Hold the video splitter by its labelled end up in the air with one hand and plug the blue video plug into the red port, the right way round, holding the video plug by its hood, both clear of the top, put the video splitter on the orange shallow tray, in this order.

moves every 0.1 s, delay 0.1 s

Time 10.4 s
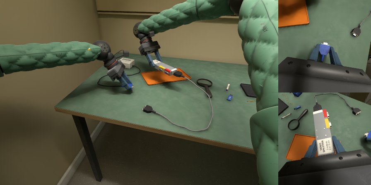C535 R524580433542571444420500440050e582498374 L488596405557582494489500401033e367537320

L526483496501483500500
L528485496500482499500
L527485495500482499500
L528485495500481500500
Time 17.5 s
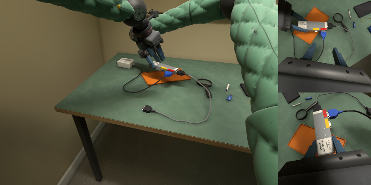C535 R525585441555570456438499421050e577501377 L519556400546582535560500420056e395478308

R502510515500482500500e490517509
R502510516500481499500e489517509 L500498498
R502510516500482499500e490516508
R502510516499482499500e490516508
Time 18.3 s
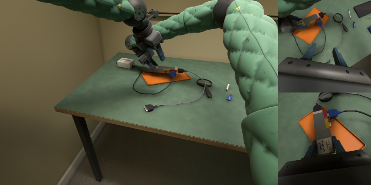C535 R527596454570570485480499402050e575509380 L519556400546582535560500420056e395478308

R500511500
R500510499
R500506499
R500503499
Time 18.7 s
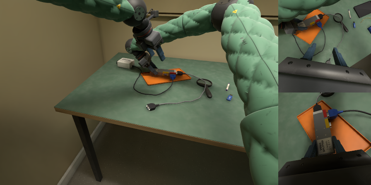C535 R527601454570570486482499402050e575511381 L519556400546582535560500420056e395478308

R500502498500500499500
hold
hold
hold
R500499498499499499500 L498498495
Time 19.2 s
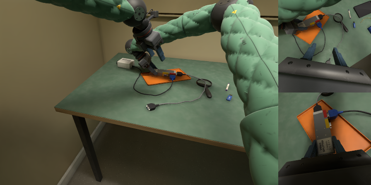C535 R527602455570571487482500402050e574511382 L519556400546582535560500420056e395478309

R500497498499498499500 L497498489
R500495496499496499500 L495498481
R500493494499492499500 L493498474
R500492492500488499500 L492497471
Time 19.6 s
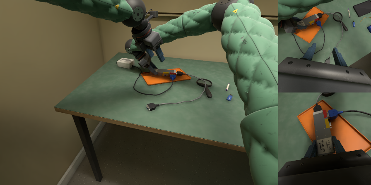C535 R527601454570570489485499401050e575510381 L518556396546582535560500420056e393476306

R500493490500486500500e507499498 L492497472
R500496490500485500500 L494498477
R499501492500487499500 L497500486
R499503495500491499500 L498500493
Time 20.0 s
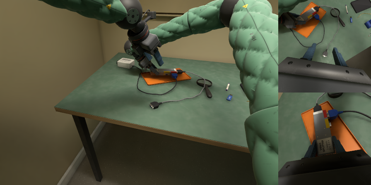C535 R527600451571571502504499400050e580507379 L515555386546581535560501420056e389471300

R499504497500494499500
R500502498
R500501498
hold
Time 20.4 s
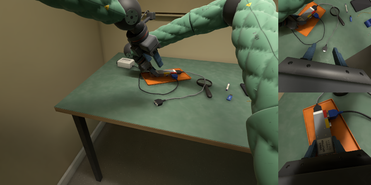C535 R527602450571570509513499401050e581506378 L515556385546582535560500420056e389471299

hold
hold
hold
R500499498500500501516
hold
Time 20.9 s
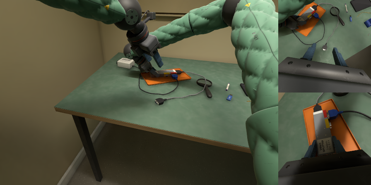C535 R527602450571569509513499401050e581507378 L515556385546582535560500420056e389471299

hold
hold
R499497499500500501500
R497492499500500502500
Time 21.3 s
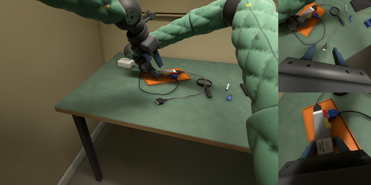C535 R527602450571570509514499401066e581507378 L515556385546582535560500420056e389471299

R495485498500500503500
R493474497499500506500
R490465497499500509500
R489460497499500510500
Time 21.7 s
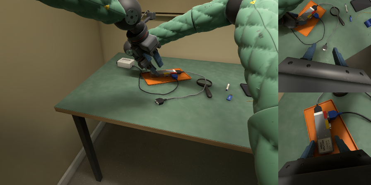C535 R526597449567573509514499401066e583504377 L515556385546582535560500420056e389471299

R489461497499500510500e507495496
R492470498499500507500e504500499
R494479499499500505500
R496490499
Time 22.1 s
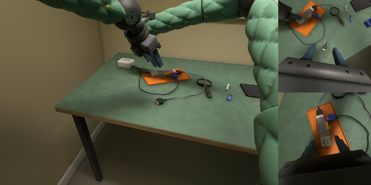C535 R522583449557582508514500401066e589500373 L514556385546582535560500420056e389471299

hold
hold
hold
hold
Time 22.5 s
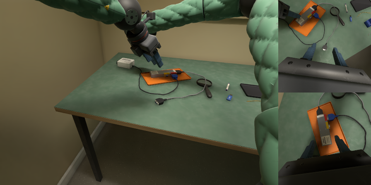C535 R521581449555583507514500401066e589499373 L515556385546582535560500420056e389471299

hold
hold
hold
R500498498
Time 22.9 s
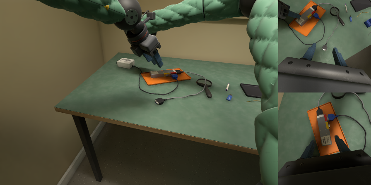C535 R521581449556583507514500401066e589499373 L515556385546582535560500420056e389471299

hold
hold
hold
hold
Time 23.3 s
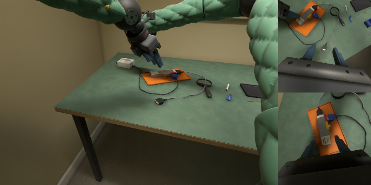C535 R521581449556583507514500401066e589499373 L515556385546582535560500420056e389471299

done
